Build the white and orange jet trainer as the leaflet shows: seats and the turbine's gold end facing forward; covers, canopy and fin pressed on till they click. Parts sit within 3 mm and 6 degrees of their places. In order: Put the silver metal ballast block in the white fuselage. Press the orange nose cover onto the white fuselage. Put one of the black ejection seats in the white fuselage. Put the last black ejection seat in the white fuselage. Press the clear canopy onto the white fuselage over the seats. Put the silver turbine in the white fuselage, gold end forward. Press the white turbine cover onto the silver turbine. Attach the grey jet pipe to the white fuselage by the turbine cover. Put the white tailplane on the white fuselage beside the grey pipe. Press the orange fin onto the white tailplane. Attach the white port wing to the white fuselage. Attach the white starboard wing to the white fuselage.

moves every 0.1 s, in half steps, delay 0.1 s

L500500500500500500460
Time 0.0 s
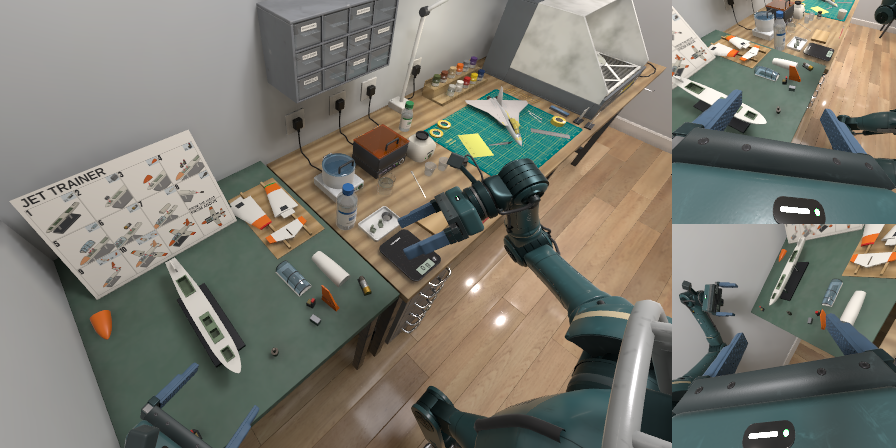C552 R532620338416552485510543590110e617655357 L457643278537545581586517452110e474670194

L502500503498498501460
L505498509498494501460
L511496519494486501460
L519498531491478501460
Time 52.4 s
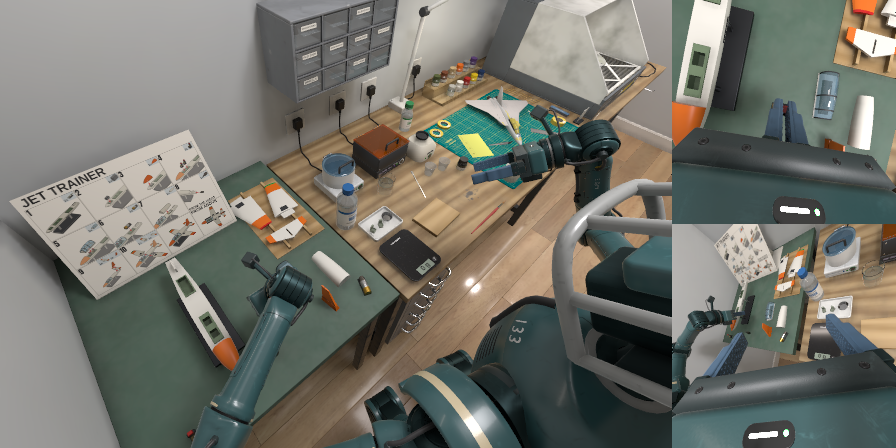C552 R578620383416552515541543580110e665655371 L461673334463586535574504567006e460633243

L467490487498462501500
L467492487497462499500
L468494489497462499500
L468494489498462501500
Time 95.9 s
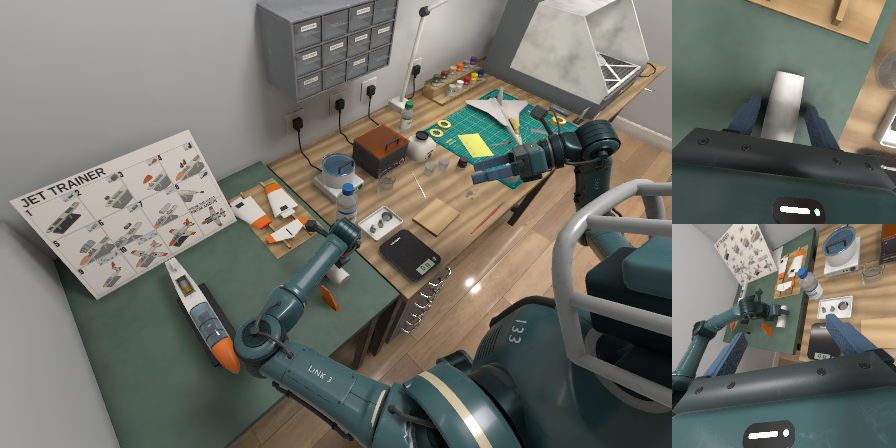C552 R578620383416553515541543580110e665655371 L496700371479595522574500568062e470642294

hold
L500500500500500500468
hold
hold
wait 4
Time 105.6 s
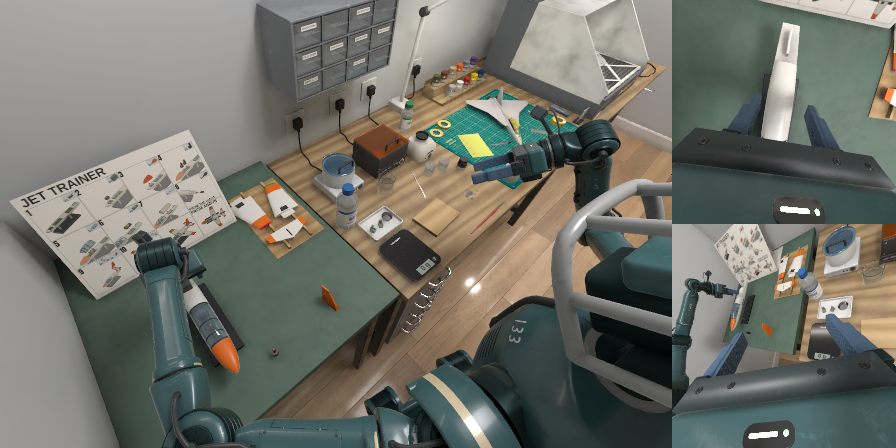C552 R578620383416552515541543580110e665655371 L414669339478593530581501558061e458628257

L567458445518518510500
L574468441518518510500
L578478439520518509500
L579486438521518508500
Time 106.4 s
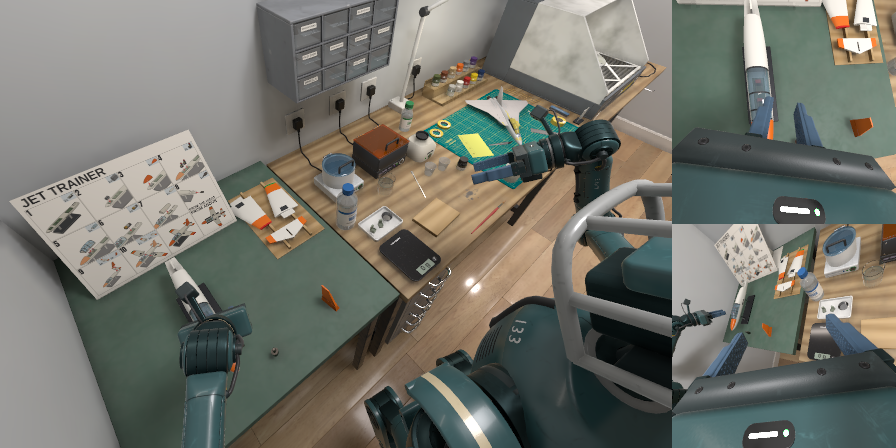C552 R578620383416552515541543580110e665655371 L446659314476576560593500537030e473621210

L578520439520520506500e597496409
L572532445521518504500e596502423
L563542453520516502500e588506440
L548550464515512502500e567506460
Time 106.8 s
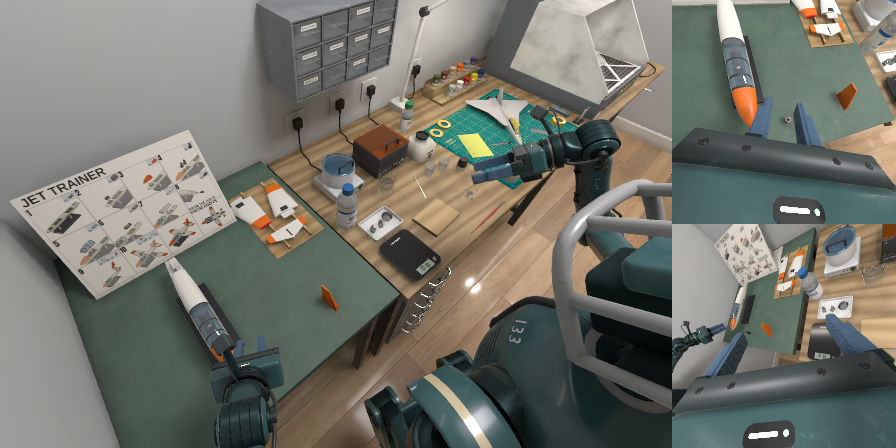C552 R578620383416552515541543580110e665655372 L461664302482565573597500524030e493620192

L532554476510508501500e540514478
L518556487505506501500e513512494
L506554494
L502552499
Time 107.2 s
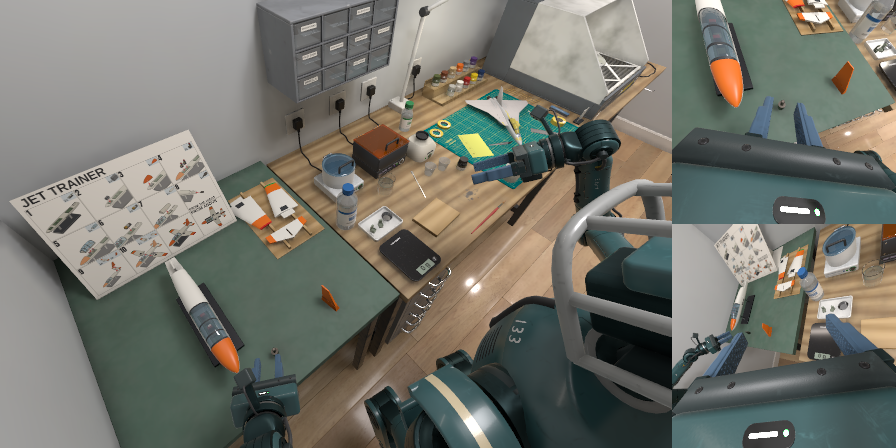C552 R578620383416553515541543580110e665655371 L467675297485560579598500519030e503622186

L500552500
L499546498
L502540499
L500528500e490512506
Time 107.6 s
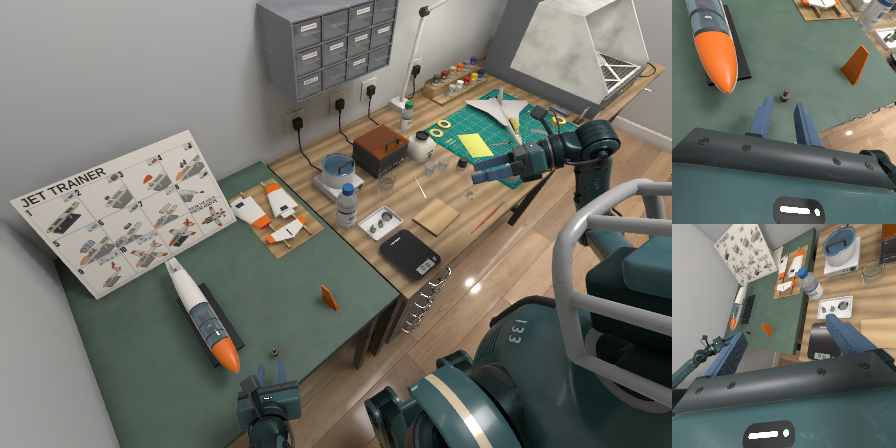C552 R578620383416552515541543580110e665655371 L467685297485560579598500519030e499623188

L500518500e495510503
Le498504501
hold
hold
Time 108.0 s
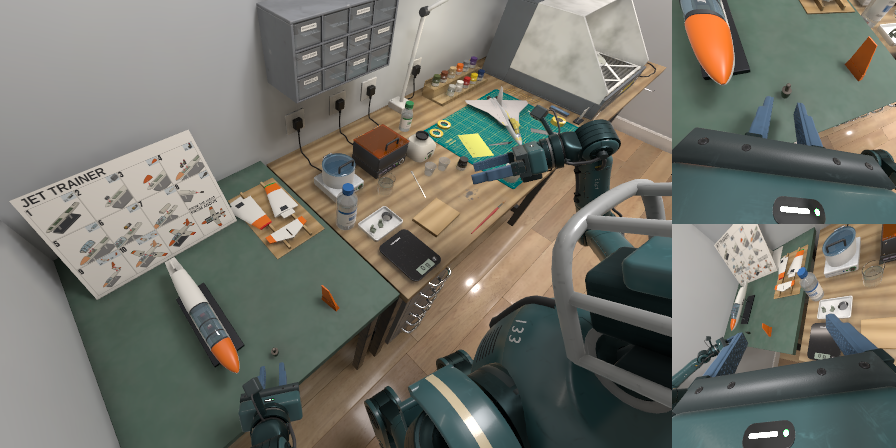C552 R578620383416553515541543580110e665655371 L467689297485560579598500519030e498624189

hold
hold
L498508508
L499518517
L499530529
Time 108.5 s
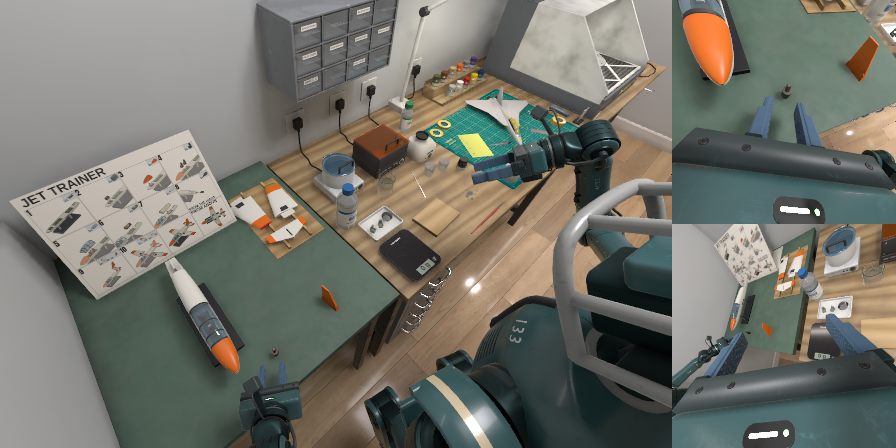C552 R578620383416552515541543580110e665655371 L467690298485560579598500519030e497625189

L498536536
L498532536
L499526529
L498518520
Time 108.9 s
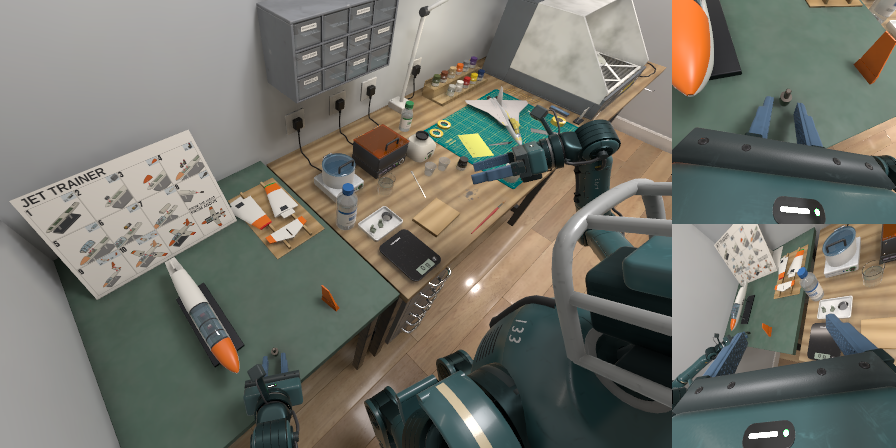C552 R578620383416553515541543580110e665655371 L467696305485560579598500519030e492636193

L498512513
hold
L499502503
hold
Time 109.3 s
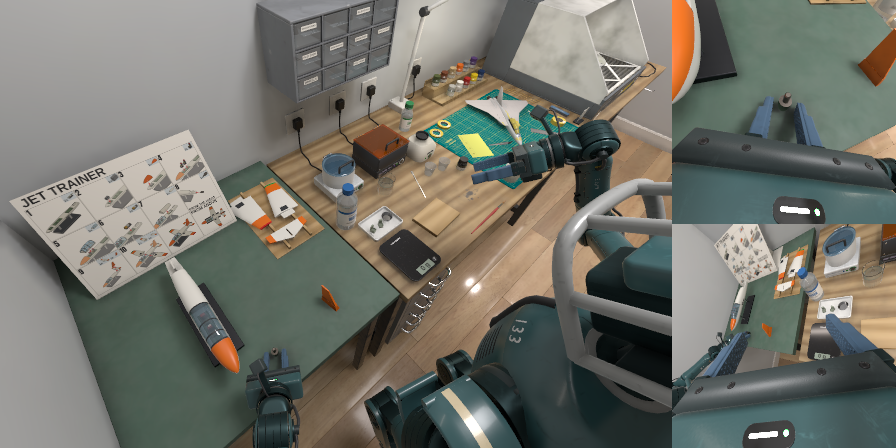C552 R578620383416552515541543580110e665655371 L467699308485560579598500519030e491640195

L500500500500500500470
L500500500
hold
hold
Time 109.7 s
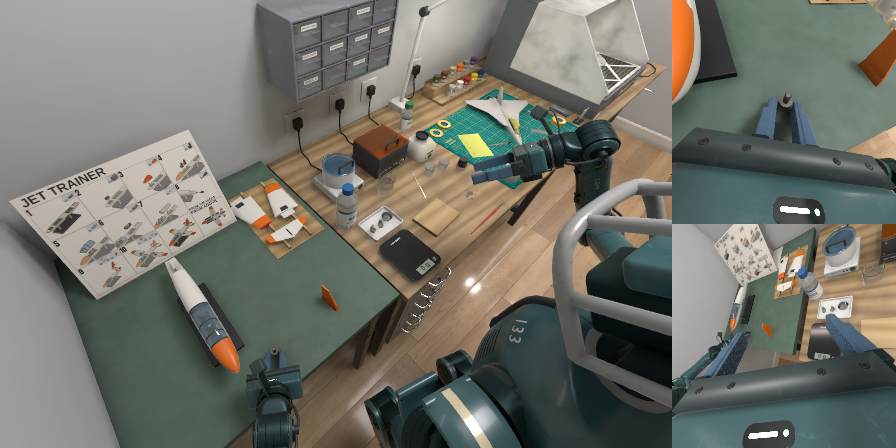C552 R578620383416552515541543580110e665655371 L466699308485560579598500519017e490640195

hold
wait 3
L500494500
L500484500498502501500
L500468504496504500500
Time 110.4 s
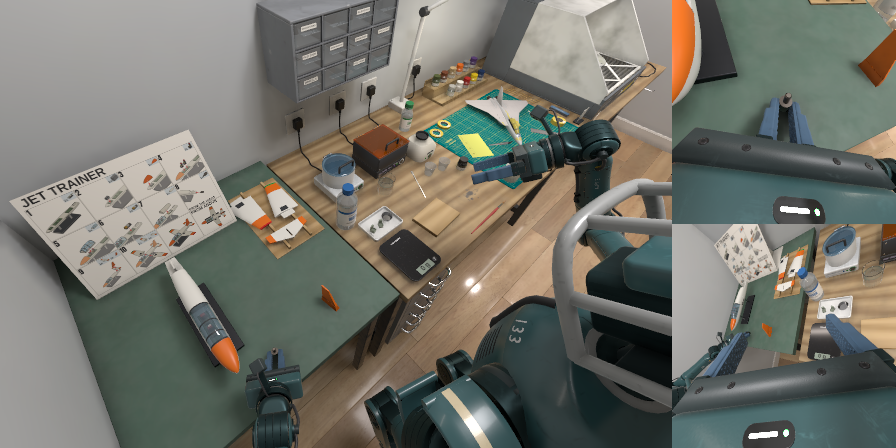C552 R578620383416552515541543580110e665655371 L466698308485560579598500519015e490640195

L501454509492508502500
L503436517488514507500
L509424523486522511500
L516420530482526513500e467482527
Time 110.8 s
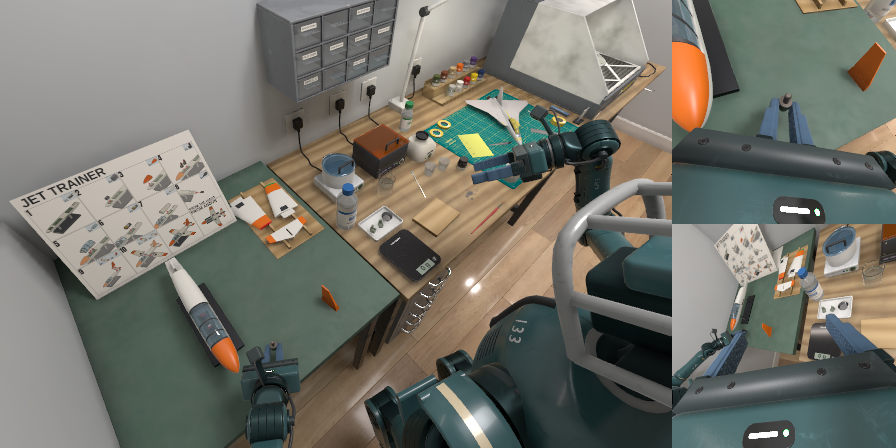C552 R578620383416552515541543580110e665655371 L467689310488564576599504513015e487634196

L523420535481528514500e459490537
L530422538482528516500e453494550
L538428540483528518500
L544430541484526519500
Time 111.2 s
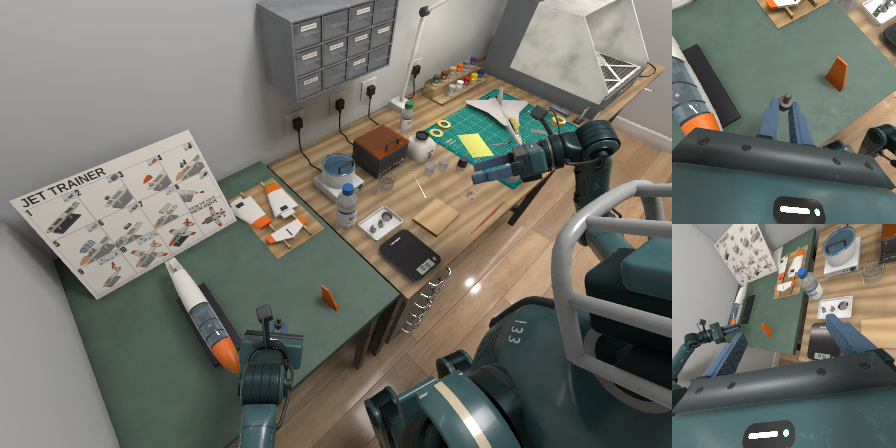C552 R578620383416553515541543580110e665655372 L472672316495573568599514492015e479631204

L551436542483526518500
L558440542484528519500
L563446542486528520500
L567452541487528522500
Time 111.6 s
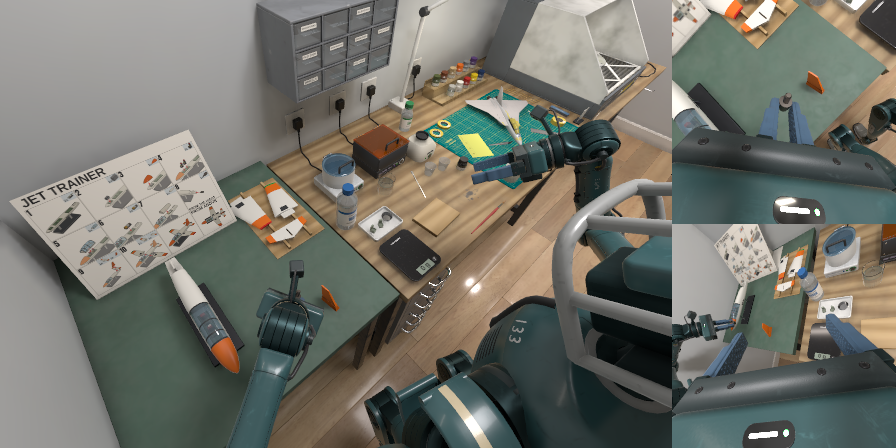C552 R578620383416553515541543580110e665655371 L482658325497581559592526470015e467626220

L572458541487528522500
L577464538489528521500
L580470536490528522500e487450613
L583480529491528524500e500442612
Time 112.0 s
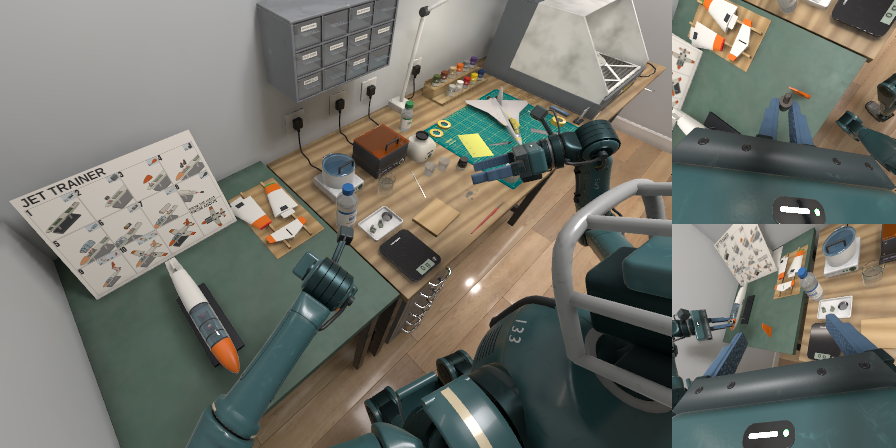C552 R578620383416553515541543580110e665655371 L497649333495585552578536449015e460618243

L586488525493528523500
L580498517495524519500
L569504510497520518500
L549508503498516513500
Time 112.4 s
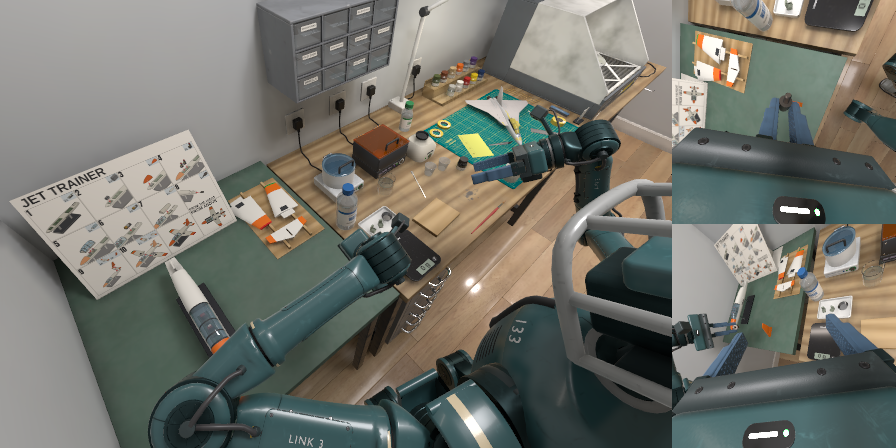C552 R578620383416553515541543580110e665655371 L515646339490587549560544433015e461607266

L531508500498512508500
L513504499
hold
hold
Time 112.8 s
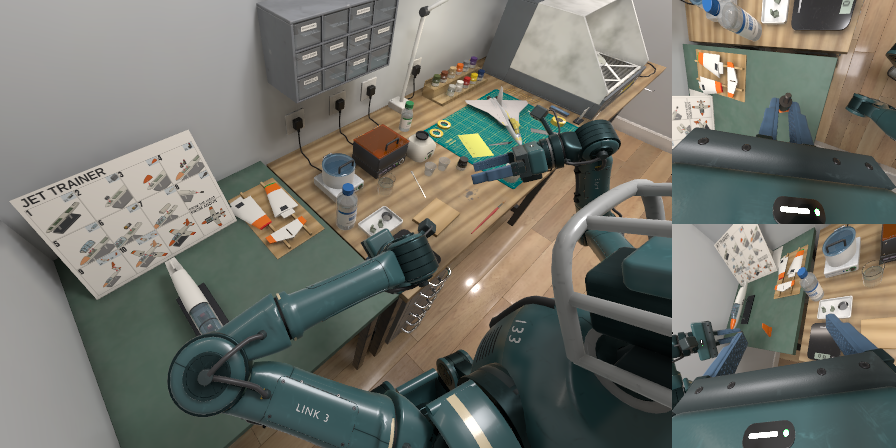C552 R578620383416553515541543580110e665655371 L523647339488587549551547428015e464604275

hold
B500502498
B501507493
L500500500 B502513486
B503520479
